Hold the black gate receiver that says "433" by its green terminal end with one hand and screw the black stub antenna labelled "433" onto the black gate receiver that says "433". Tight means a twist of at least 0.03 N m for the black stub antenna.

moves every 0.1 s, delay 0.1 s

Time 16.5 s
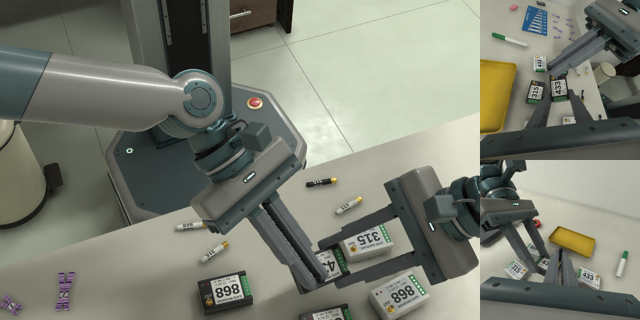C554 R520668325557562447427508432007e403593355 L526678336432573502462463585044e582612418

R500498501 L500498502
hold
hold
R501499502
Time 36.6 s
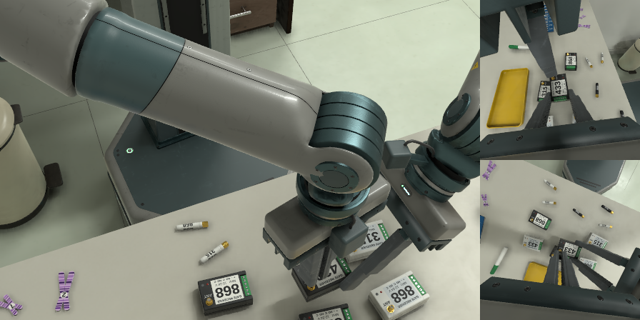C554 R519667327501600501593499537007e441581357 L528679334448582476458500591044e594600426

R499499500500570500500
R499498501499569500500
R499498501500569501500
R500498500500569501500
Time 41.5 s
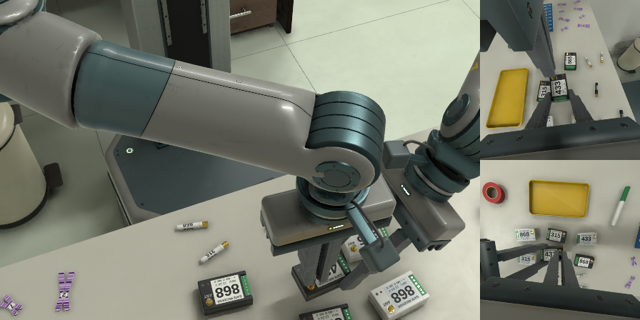C554 R519667327501600500404500473007e438592354 L528679334448582477459500591044e594600426

R499499501501552500500
R500498501501563500500
R500498501500565500500
R500498501500566500500
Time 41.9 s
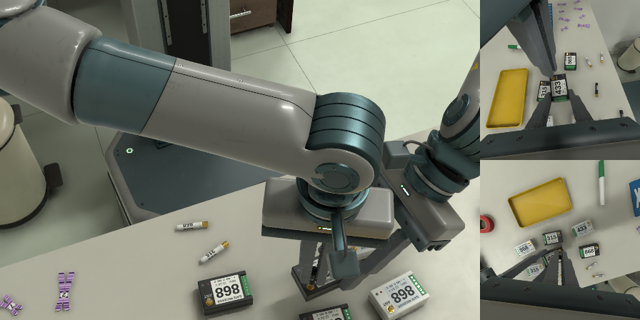C554 R519667326500600500409500541007e438590355 L528679334448582477459500591044e594600426

R500499502500566500500e504494502
R500499501500566500500
R500499501500566500500
R500498501500566500500
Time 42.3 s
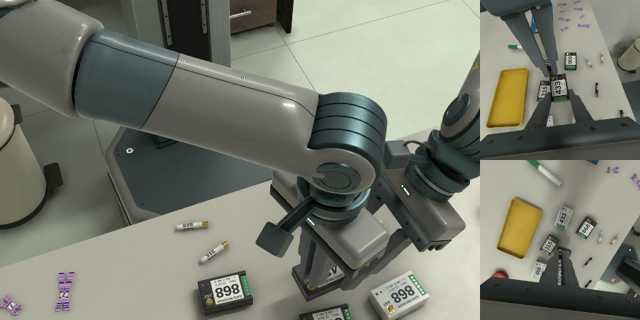C554 R519667327500600500465500594007e439587355 L528679334448582476458500591044e594600426

R500499501500566499500
R500499501500566500500e504492503
R500499501500566500500
R500498501499566500500
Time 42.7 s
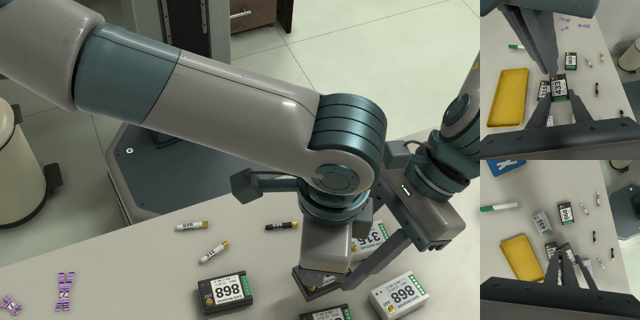C554 R519667327500600501543499591007e440584356 L528679334448582476458500591044e594600426

R500498501499566500500
R500499501499566500500
R500499500500567500500
R500499500500567500500e508490504
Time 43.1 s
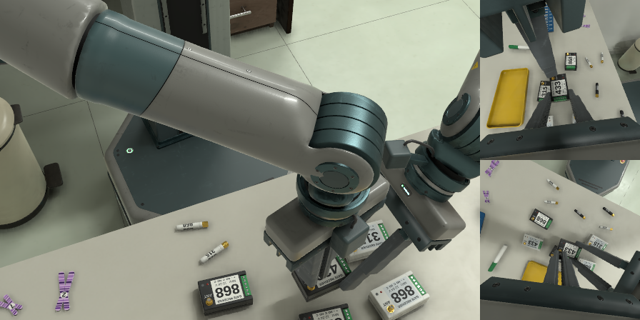C554 R519667327501600501591499542007e440581357 L528679334448582476458500591044e594600426

R499499500500566500500
R499498501499566501500
R499498501499562501500
R500499501499556501500
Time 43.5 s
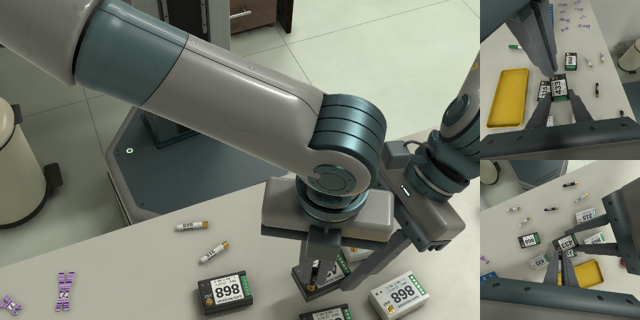C554 R519667327501600501594500465007e442576358 L527679334448582476458500591044e594600426

R500499500500549500500
R499499500500542500500
R499499500500536500500
R499498501499530501500
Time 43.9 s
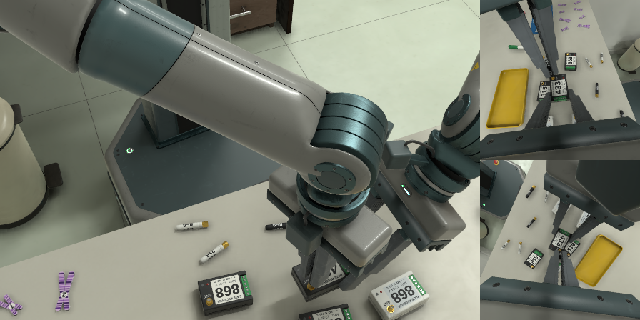C554 R519668327501600501555500417007e443574359 L528679334448582477459500591044e594600426

R500498501499522501500
hold
R500499501500505500500
hold
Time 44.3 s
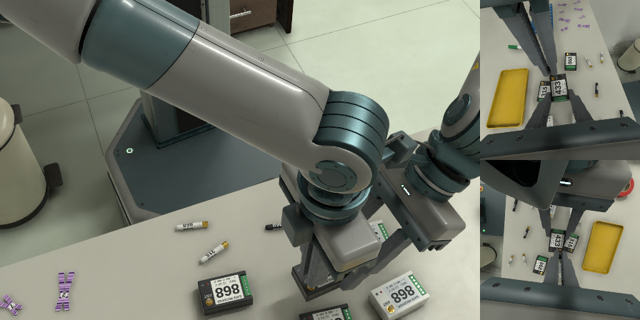C554 R519667327500600500539500408007e444573360 L528679334448582476459500591044e594600426

hold
hold
R500498501500500499533
hold
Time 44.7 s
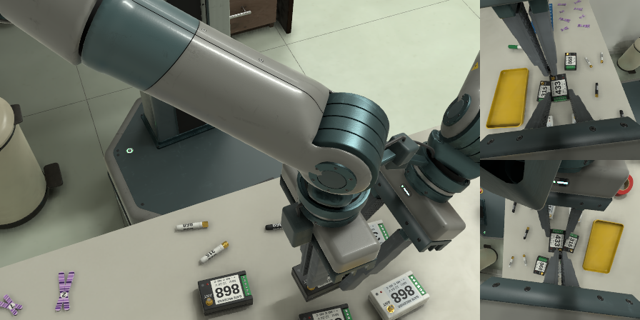C554 R519667327500600500538500407007e444573360 L528679334448582477459500591044e594600426

hold
hold
R499496502
R499489501
